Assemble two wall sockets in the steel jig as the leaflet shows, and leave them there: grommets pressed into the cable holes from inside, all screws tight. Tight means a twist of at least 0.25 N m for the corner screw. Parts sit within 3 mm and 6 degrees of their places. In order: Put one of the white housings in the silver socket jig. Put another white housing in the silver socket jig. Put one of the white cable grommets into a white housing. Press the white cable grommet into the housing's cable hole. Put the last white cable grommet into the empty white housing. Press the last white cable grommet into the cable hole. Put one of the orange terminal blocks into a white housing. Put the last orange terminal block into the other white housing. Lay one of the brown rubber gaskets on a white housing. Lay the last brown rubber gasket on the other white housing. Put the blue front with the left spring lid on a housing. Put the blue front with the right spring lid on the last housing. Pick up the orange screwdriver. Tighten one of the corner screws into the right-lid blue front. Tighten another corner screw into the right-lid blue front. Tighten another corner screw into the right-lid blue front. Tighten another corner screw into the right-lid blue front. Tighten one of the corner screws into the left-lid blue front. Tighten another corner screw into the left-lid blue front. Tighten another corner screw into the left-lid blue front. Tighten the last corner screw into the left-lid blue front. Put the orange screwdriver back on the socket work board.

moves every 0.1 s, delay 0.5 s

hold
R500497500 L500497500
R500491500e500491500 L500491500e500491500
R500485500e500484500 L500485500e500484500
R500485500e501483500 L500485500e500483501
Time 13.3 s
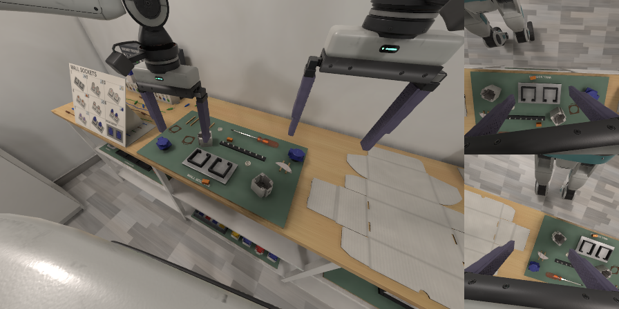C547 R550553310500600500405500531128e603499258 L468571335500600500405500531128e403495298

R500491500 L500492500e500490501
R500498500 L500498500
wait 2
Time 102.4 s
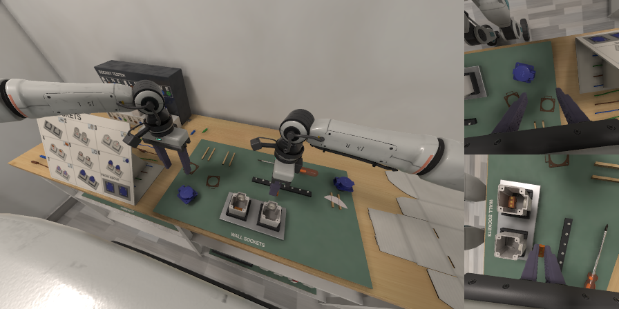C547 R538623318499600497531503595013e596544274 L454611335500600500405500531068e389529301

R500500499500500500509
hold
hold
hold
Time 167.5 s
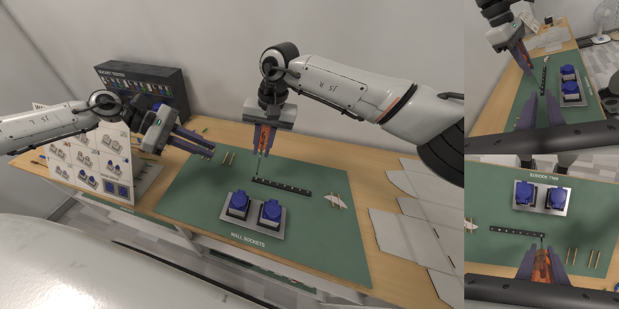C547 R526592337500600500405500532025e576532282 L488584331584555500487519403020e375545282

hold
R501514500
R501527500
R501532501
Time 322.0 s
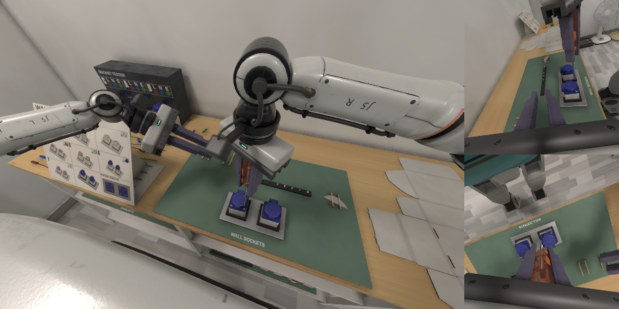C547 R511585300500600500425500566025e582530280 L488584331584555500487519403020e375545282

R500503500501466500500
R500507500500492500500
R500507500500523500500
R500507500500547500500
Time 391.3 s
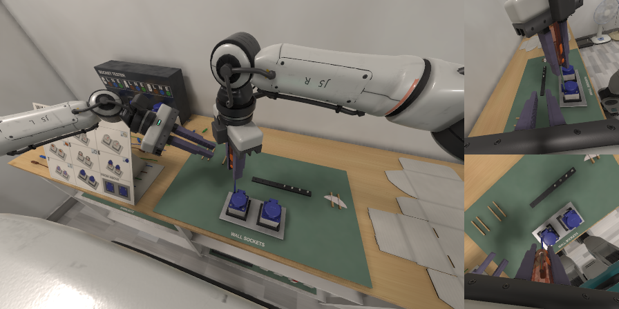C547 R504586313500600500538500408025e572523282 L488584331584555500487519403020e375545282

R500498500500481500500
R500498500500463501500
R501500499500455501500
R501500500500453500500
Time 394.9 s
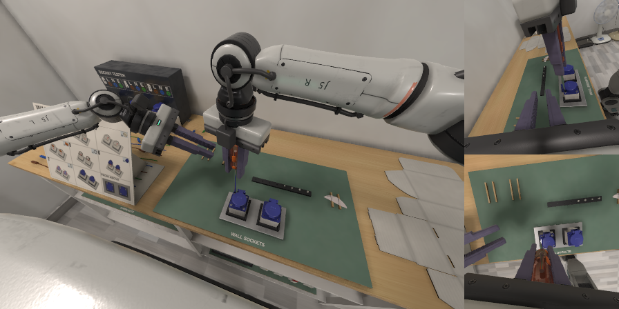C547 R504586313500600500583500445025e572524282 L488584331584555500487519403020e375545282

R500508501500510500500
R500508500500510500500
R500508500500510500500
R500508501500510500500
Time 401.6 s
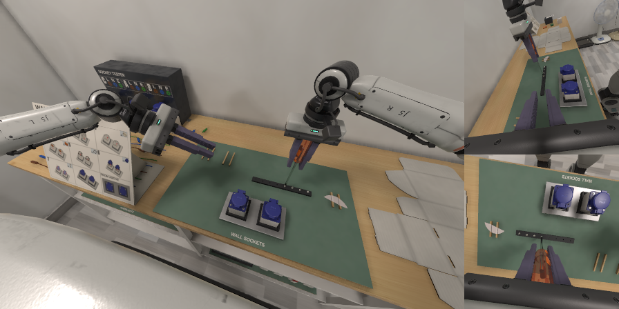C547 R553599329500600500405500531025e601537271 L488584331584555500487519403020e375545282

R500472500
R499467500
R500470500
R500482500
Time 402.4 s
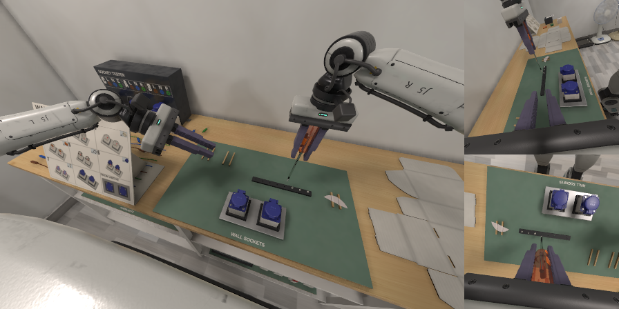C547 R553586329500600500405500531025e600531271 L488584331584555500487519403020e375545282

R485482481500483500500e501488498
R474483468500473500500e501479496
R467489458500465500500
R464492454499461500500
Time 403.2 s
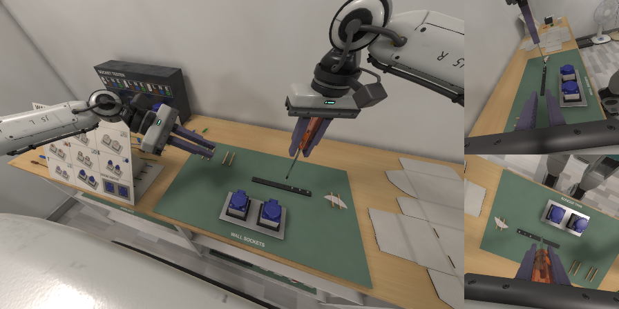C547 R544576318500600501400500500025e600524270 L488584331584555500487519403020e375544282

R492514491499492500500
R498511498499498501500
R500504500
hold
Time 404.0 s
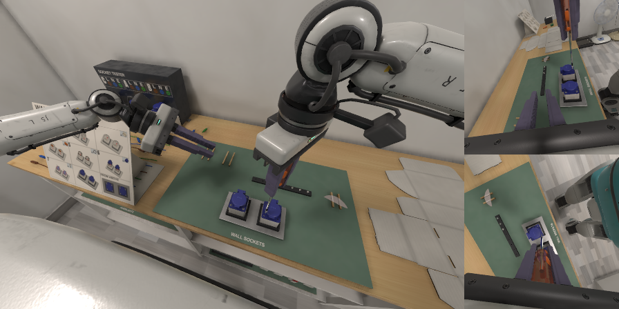C547 R526577295500600500424500436025e596524273 L488584331584555500487519403020e375545282

R500509500
R500508500500500500500
R500506500
R500504500
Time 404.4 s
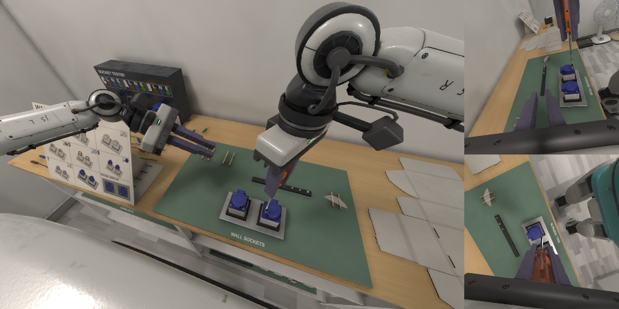C547 R526578295500600500423500436025e596525273 L488584331584555500487519403020e375545282

R500504500
R500504500
R500503500
hold
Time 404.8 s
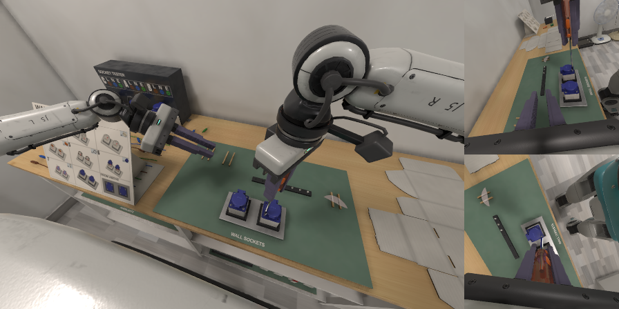C547 R526582295500600500423500436025e597527273 L488584331584555500487519403020e375545282

hold
hold
R500504500
R500506500500504500500
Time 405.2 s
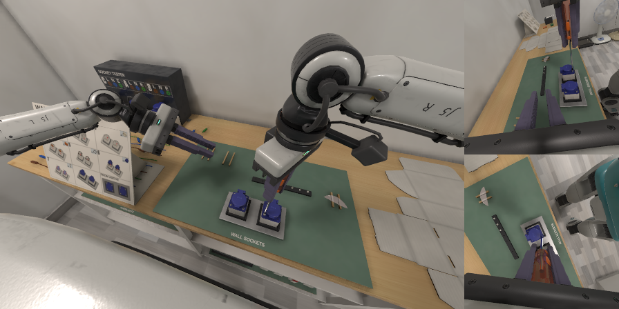C547 R526584295500600500423500436025e597528273 L488584331584555500487519403020e375545282

R500507500500525500500e501497499
R500507500500548500500
R500507500500558499500
R500507500501560499500
R500507499501561499500
R501507499501561499500
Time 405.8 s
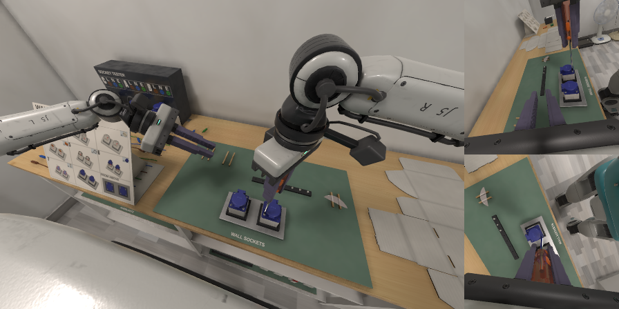C547 R526584296500600500422500438025e597528273 L488584331584555500487519403020e375545282

R501507500501561500500
R501507500501561500500e501492498
R501507500500561500500e500491498
R501507500500561500500
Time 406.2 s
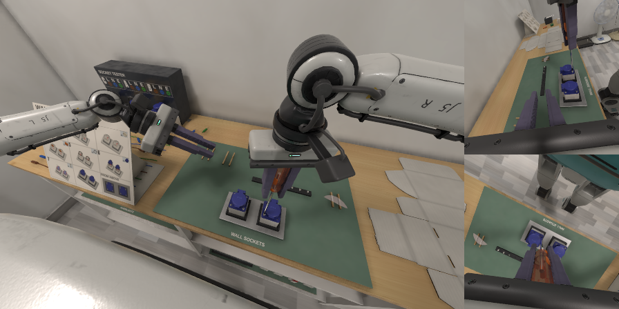C547 R525584295501600500401501511025e596525273 L488584331584555500487519403020e375545282

R500507499500561500500
R500507499501561500500
R500507499501561500500
R500507500500561500500
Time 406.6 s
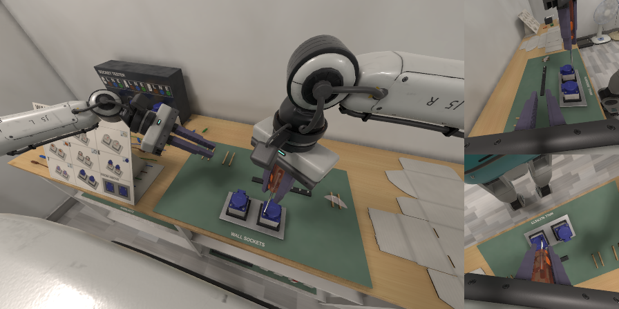C547 R525584295501600501447500585025e596521272 L488584331584555500487519403020e375545282

R500507500500561500500e499490498
R500507499501561500500e499489497
R500507499501561500500e499490497
R500507500500561500500e500491497
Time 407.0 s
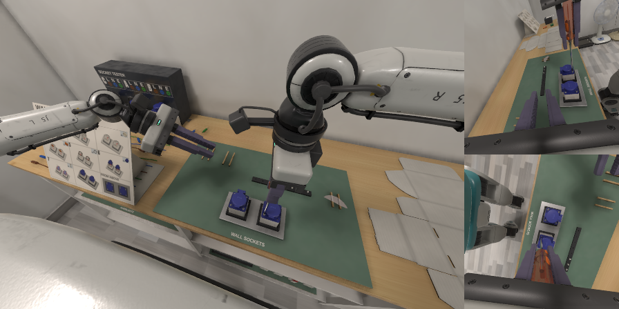C547 R525584295501600501533499594025e596517271 L488584331584555500487519403020e375545282

R500507500500561501500e498490497
R500507500501561500500
R500507499501561500500
R501507500501557500500
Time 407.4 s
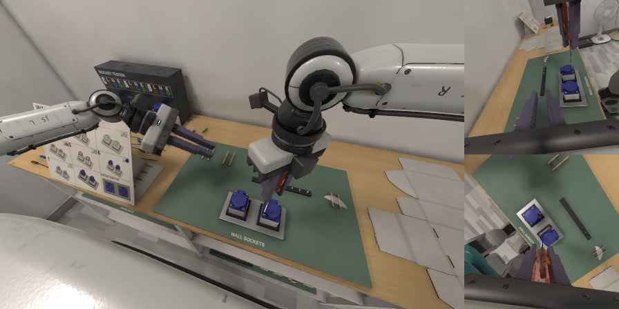C547 R525584295501600501595499532025e596513270 L488584331584555500487519403020e375545282

R501507500500536500500
hold
R500507500500503500500
hold
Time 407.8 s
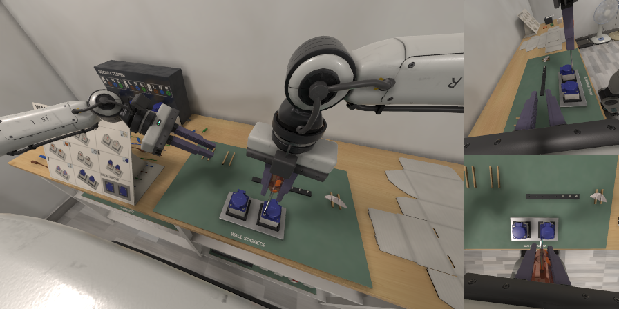C547 R525584295501600501584499446025e594507269 L488584331584555500487519403020e375545282

R501506500
R501503500
R502500501499497501500
R502499500499476501500
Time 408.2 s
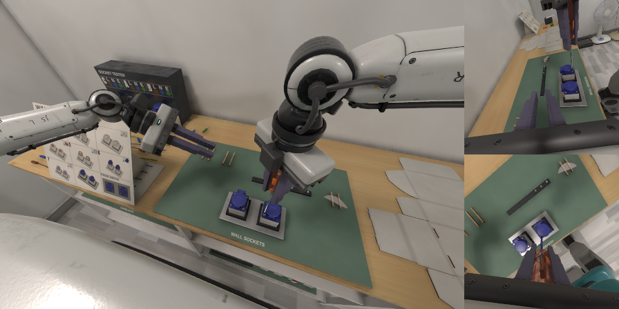C547 R525584295501600501545500411025e594504268 L488584331584555500487519403020e375545282

R501499500500453500500
R500500500500442500500
R500500500500441500500
R500500500500441501500
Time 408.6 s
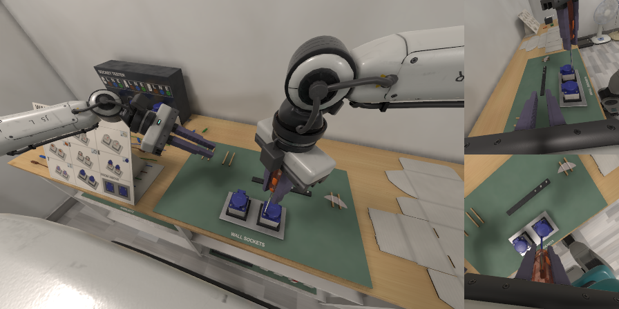C547 R525584295501600501545500411025e594504267 L488584331584555500487519403020e375545282

R500500500500441501500e503510502
R500500500500441500500
R500500500500441500500
R500500500500440500500
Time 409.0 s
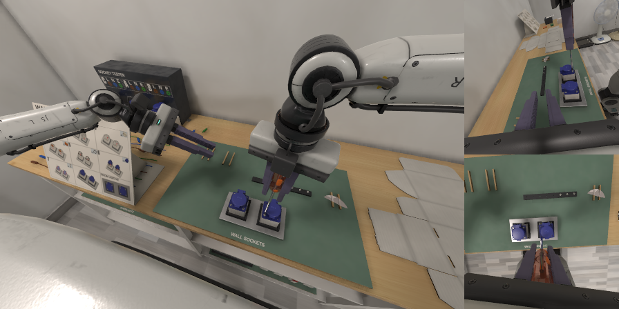C547 R526584295500600500592500460025e596509269 L488584331584555500487519403020e375545282

R500500500500440501500
R501500500500441500500
R501500501500441500500e500507502
R500500501500440500500
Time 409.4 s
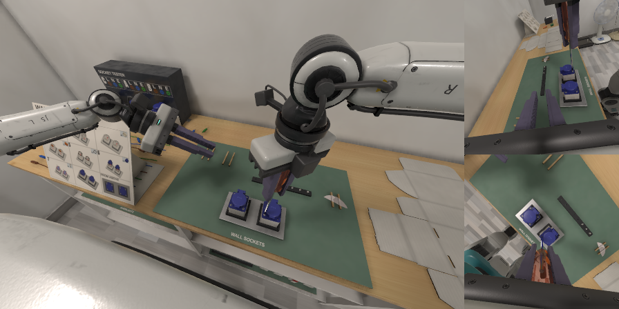C547 R526584295500600500589500546025e597514270 L488584331584555500487519403020e375545282

R499500500500440500500
R500500500500441500500
R500500500500441500500
R500500500500441500500
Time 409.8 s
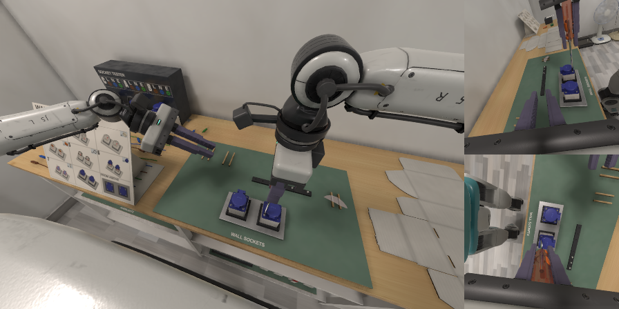C547 R526584295500600500519500598025e597519271 L488584331584555500487519403020e375545282

R499500500500440500500e500504501
R499500500500440500500
R500500500500440500500
R500500500500441500500
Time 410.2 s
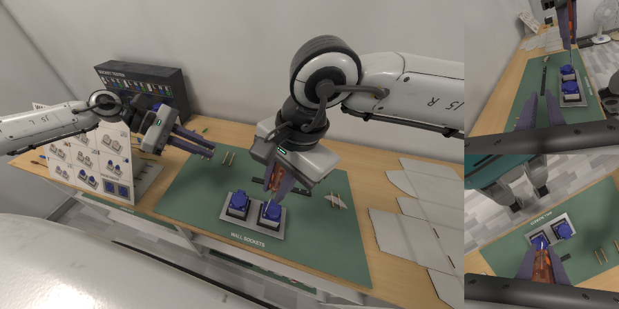C547 R526584295500600500435500576025e597523272 L488584331584555500487519403020e375545282

R500500500500445500500
R499504500500465500500
R500506500500492500500
R500507500501523500500
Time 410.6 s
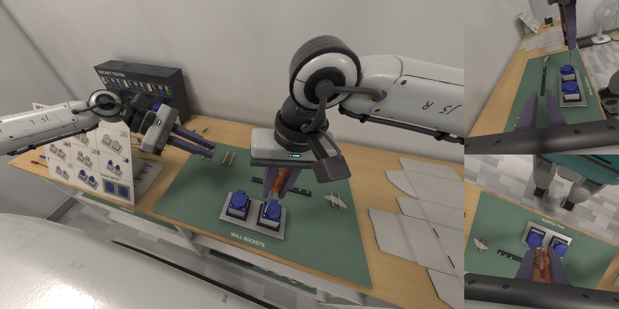C547 R526584295500600500400500496025e597526273 L488584331584555500487519403020e375545282

R500507501501547500500
R500507501501559500500
R500507500501562499500e500493499
R500507500501562499500
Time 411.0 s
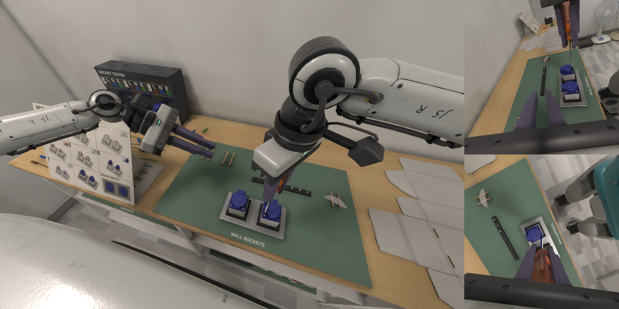C547 R526584296500600500422500437025e596529274 L488584331584555500487519403020e375545282

R500507500501561500500
R500507500501561500500
R501507500501562500500
R501507500501562500500
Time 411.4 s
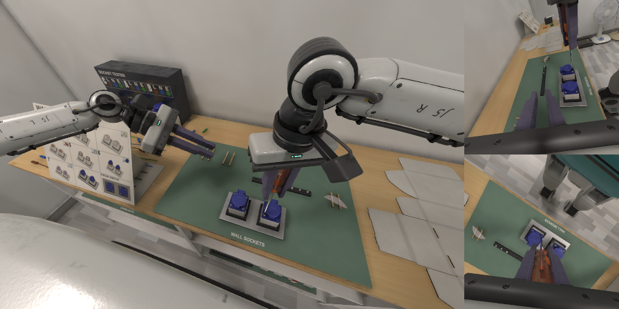C547 R526584295501600500400501500025e596528274 L488584331584555500487519403020e375545282

R501507500501562500500
R501507500501562500500e503492497
R500507500501562500500e502490497
R500507500501562500500
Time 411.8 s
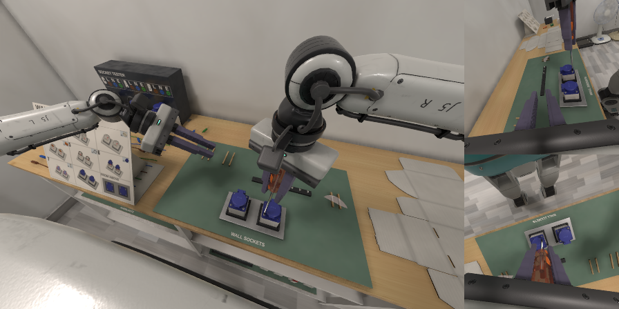C547 R525584295502600500437501578025e596524273 L488584331584555500487519403020e375545282

R500507500501561500500
R500507500501561501500
R500507500501562501500
R500507500501562501500
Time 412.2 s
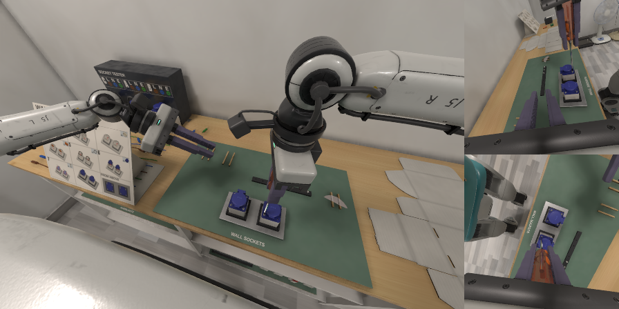C547 R525584295501600500522499597025e596521272 L488584331584555500487519403020e375545282

R500507500501562500500
R500507500501562500500
R500507500501562501500e500489496
R500507500501561501500
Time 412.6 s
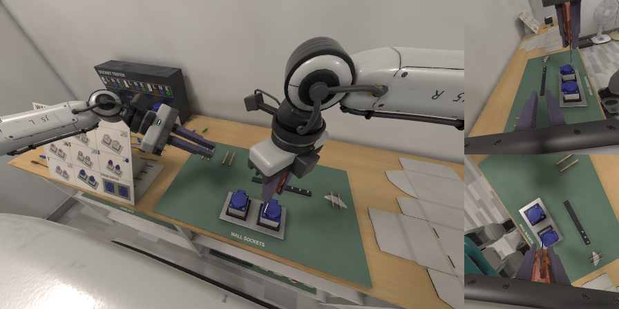C547 R525584295501600500590499543025e596517272 L488584331584555500487519403020e375545282

R500507501501557500500
R500507501501537500500
R501507500501515500500
R501507500
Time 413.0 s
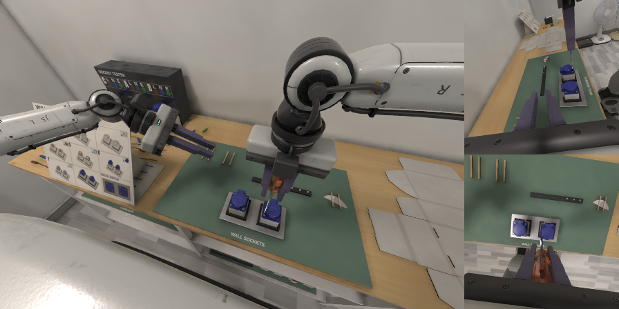C547 R525584295501600500590499456025e595513270 L488584331584555500487519403020e375545282

hold
hold
R501503501500502501500
R502500501500497502500
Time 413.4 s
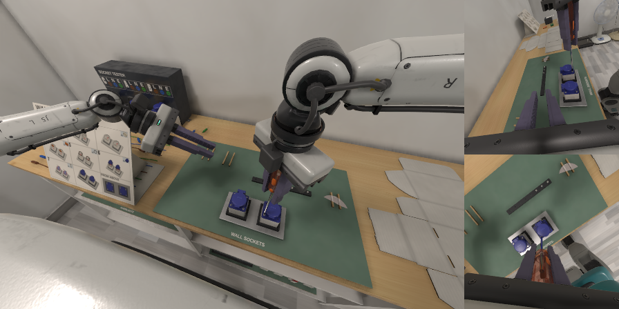C547 R525584295502600500546500411025e594508269 L488584331584555500487519403020e375545282

R502499501500476501500
R501499500500454500500
R500500500500443500500
R500500500500441500500
R501500500500441500500
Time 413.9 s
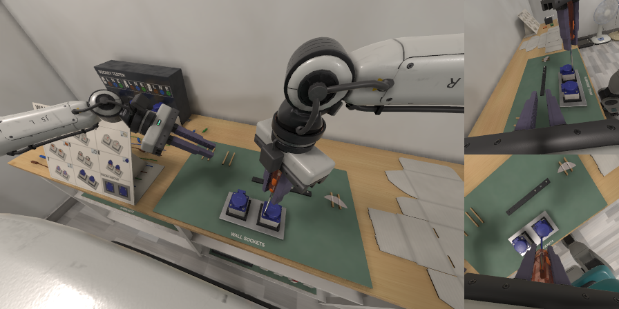C547 R525584295501600500545500411025e594508269 L488584331584555500487519403020e375545282

R501500500500441500500
R500500500500441500500e501509502
R500500500500440500500
R500500500500440500500
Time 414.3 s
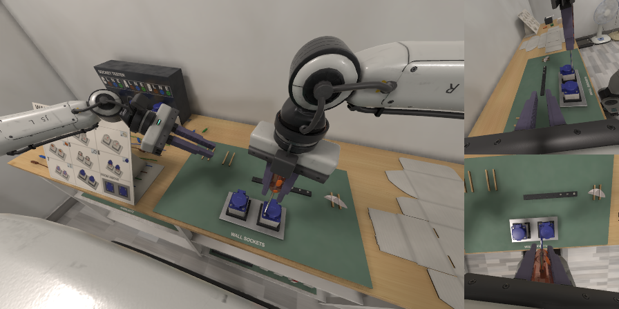C547 R526584295500600500592500460025e596512269 L488584331584555500487519403020e375545282

R500500501500440500500
R500500501500441500500
R500500500500441500500e499506502
R500500500500441500500
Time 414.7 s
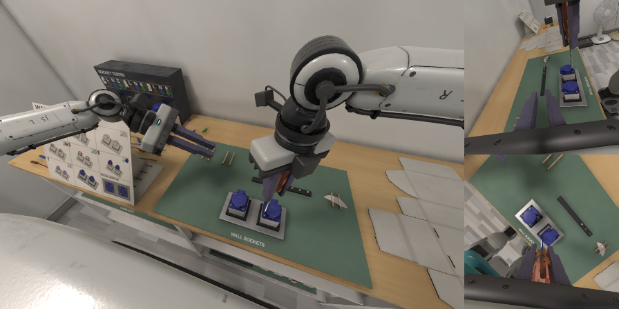C547 R526584295500600500589500546025e597517271 L488584331584555500487519403020e375544282

R500500500500440500500
R500500500500440500500
R500500500500441500500
R500500500500441500500
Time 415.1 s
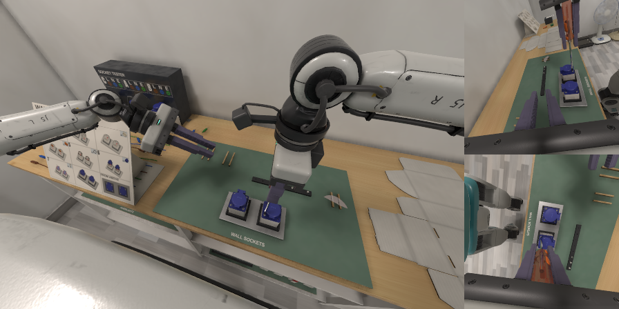C547 R526584295500600500519500598025e597521272 L488584331584555500487519403020e375545282

R499500500500440499500
R499500501500440499500
R499500500500441500500e499504501
R500500500500441500500
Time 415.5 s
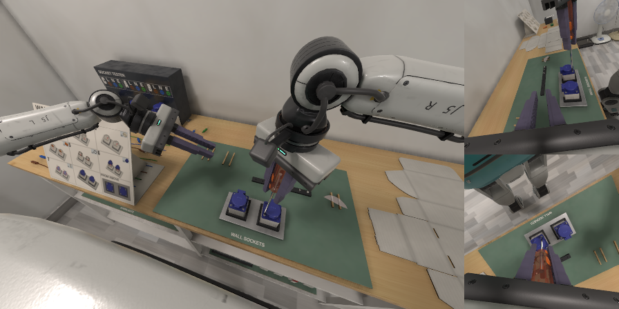C547 R526584295500600500435500576025e597525272 L488584331584555500487519403020e375545282

R500500500500445500500
R500504500500465500500
R500507500500492500500
R500507501500523500500
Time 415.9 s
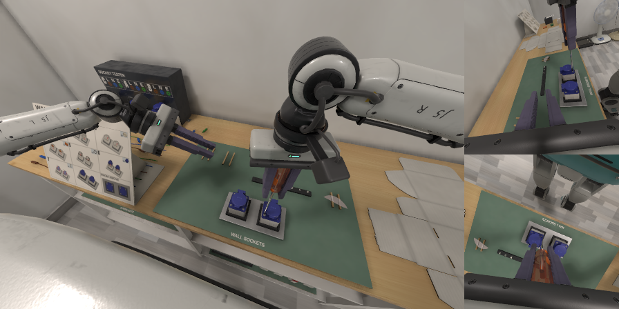C547 R526584295500600500400500496025e596529273 L488584331584555500487519403020e375545282

R500507501500547500500
R500507500501559500500
R500507500501562499500
R500507500501562500500e500494499
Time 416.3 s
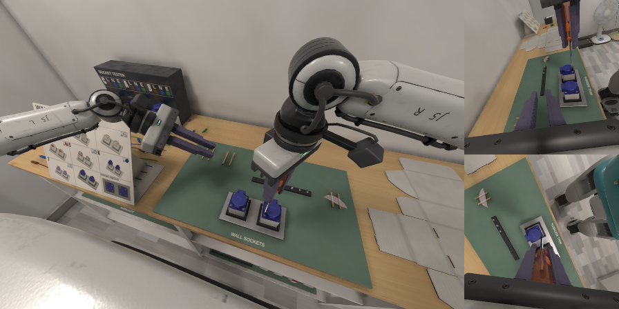C547 R526584295500600500422500438025e596531274 L488584331584555500487519403020e375545282

R500507500501561500500e500494499
R500507500501561500500e503495498
R501507500501562500500
R501507500501562500500
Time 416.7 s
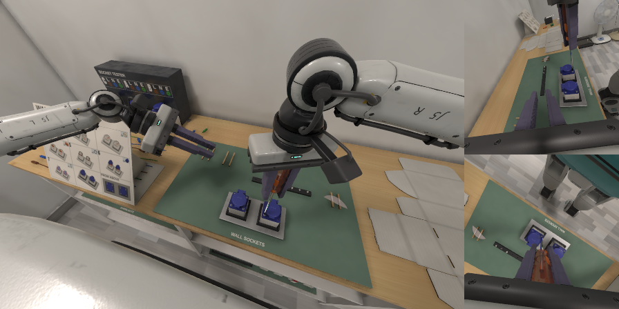C547 R526584295501600500400501500025e596529274 L488584331584555500487519403020e375545282

R501507500501562501500
R500507500501562501500
R500507500501562500500
R500507500501561500500
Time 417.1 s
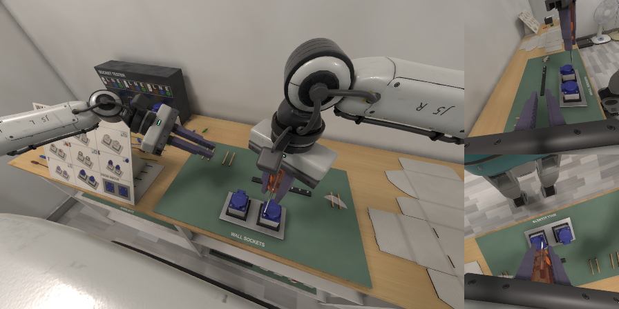C547 R525584295502600500437501578025e596526274 L488584331584555500487519403020e375545282

R500507499501561501500
R500507500501562501500e502492497
R500507500501562500500
R499507500501562500500
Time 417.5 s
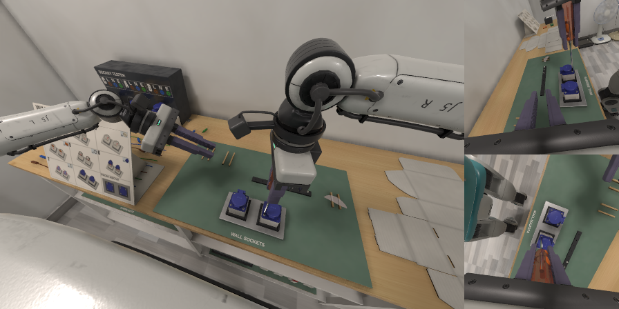C547 R525584295501600500523500597025e596523273 L488584331584555500487519403020e375545282

R500507500501562500500
R500507500501561501500
R500507500502561501500
R500507500501562500500
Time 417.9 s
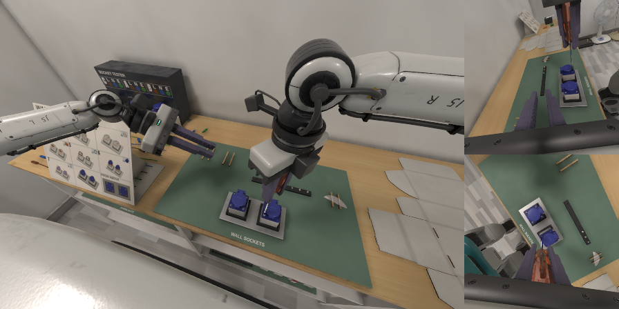C547 R525585295501600500590499543025e596520272 L488584331584555500487519403020e375545282

R500507501501558500500
R500507501501537500500
hold
hold
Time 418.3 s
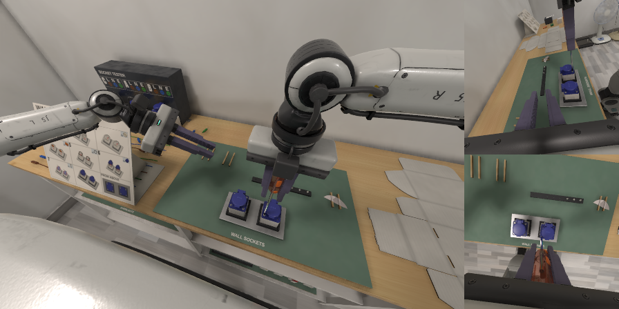C547 R525585295501600500590499456025e596516271 L488584331584555500487519403020e375545282

hold
R501503501500502501500
R502500501500498501500
R502499501500477501500
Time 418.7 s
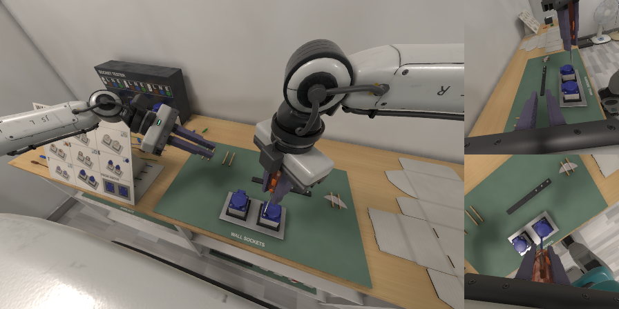C547 R525585295501600500545500411025e595512270 L488584331584555500487519403020e375545282

R501499500500453501500
R500500499500443500500e501508502
R500500500500441500500
R500500500500441500500
R501500500500441500500
